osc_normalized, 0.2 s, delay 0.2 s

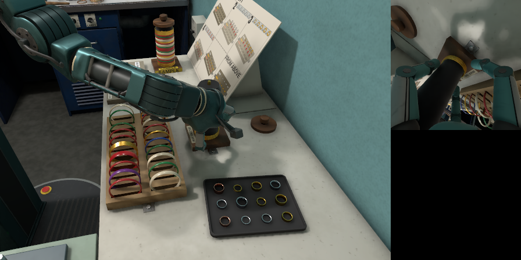R 612 -151 871, 13 49 -86, -96 -16 -24, 72, tips 0 -45 153, 37 21 152, -39 23 153. Base. Camera 536 -700 1325, 7 76 -64, 100 -8 1

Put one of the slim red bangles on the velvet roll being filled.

[-0.002, 0.001, 0.004, 0.000, 0.000, 0.000, 0.02, 0.000, 0.000, 0.000, 0.000, 0.000, 0.000, 0.000, 0.000, 0.000, 0.000, 0.000, 0.000]
